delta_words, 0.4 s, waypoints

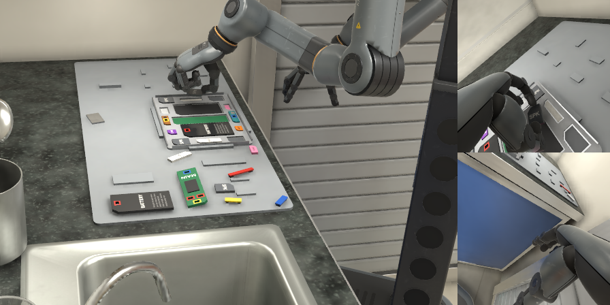R 244 779 1733, 0 100 0, -99 0 16, 96, tips 17 -13 122, 29 106 123, 6 107 125, -18 107 121. L -42 689 1535, 4 99 10, 100 -4 3, 15, tips 17 -24 108, 26 -67 110, 6 -44 64, -13 -42 56. Camera 1546, 2 48 88, 100 -5 0

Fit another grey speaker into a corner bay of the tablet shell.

R right 0t500500500i500500500m500500500r500500500 L right 49 down 16 away 35 ccw 19 tipright 3 close 14t501496498i500506498m500500500r500500500
